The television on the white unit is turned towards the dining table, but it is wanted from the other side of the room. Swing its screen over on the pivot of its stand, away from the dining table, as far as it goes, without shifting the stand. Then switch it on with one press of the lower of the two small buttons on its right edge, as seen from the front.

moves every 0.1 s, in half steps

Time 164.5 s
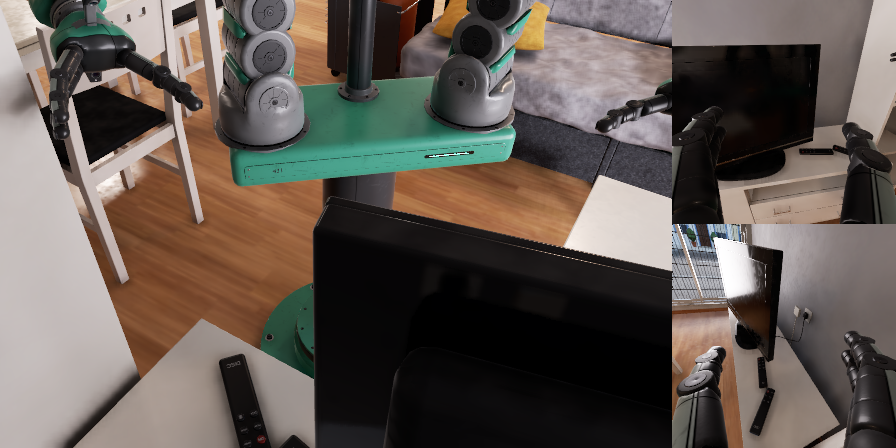C542 R443581390553529421421483441126t500425646i512574647m488574647e429512478 L602590393439507421422510562126t500575645i512426647m488426647e646538490

hold
R511496499501498503500t500506500i500494500m500494500
R526490498503496503500t500512500i500489500m500489500
R547480492506494506500t500511500i500489500m500489500
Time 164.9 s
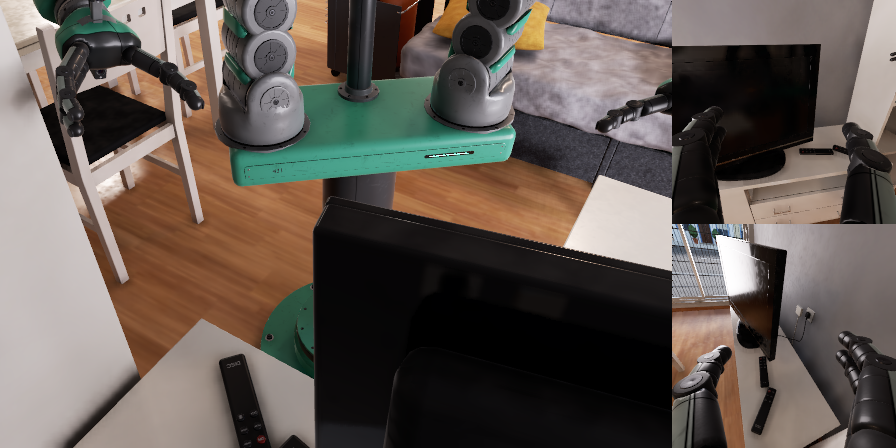C542 R447580389554531422422483439114t500434646i512565647m488565647e432511478 L602590393439507421422510562126t500575645i512426647m488426647e646538490

R567474488511490512500t500509499i500490499m500490499
R579468481512488514500t500507500i500489500m500489500
R588462474514486515500t500506500i500489500m500489500e599466479
R588458461514486515500t500506500i500488500m500488500e598468469
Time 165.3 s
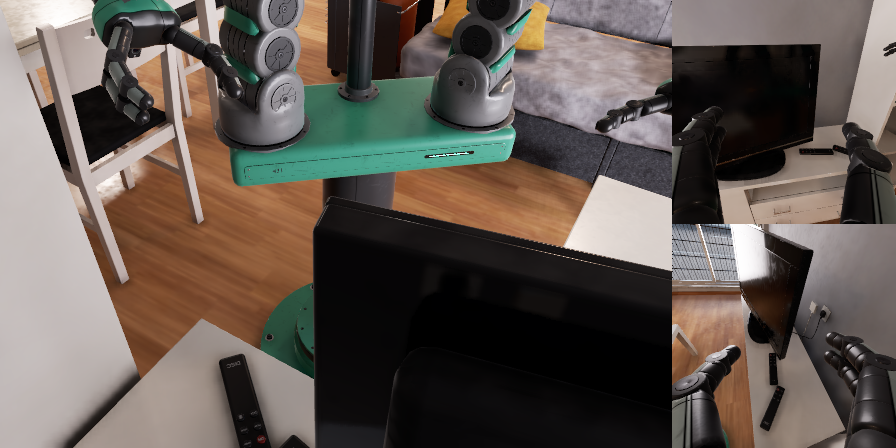C542 R464573385557544431430482431091t500443646i512552647m488552647e449504475 L602590393439507421422510562126t500575645i512426647m488426647e646538490

R585456452516486516500t500506500i500496500m500496500
R578456441514486515500t500507500i500496500m500496500
R569454428513486517500t500508500i500497500m500497500
R558460418514486515500t500505501i500492500m500492500
